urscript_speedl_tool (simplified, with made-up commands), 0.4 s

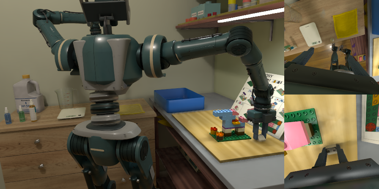R 508 432 949, -1 100 -1, 98 1 20, 30. L -282 63 1444, 0 100 0, 95 0 -32, 110. Base. Camera 465, -1 23 97, 100 4 0

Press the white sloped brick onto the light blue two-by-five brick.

right: speedl(in_tool([0.007, -0.016, -0.156, -0.01, 0.00, 0.83]), a=5)
right: rq_move(254)
left: speedl(in_tool([0.000, 0.000, 0.000, 0.00, 0.00, 0.00]), a=5)
left: rq_move(0)
set_base([0.000, 0.000, 0.000])
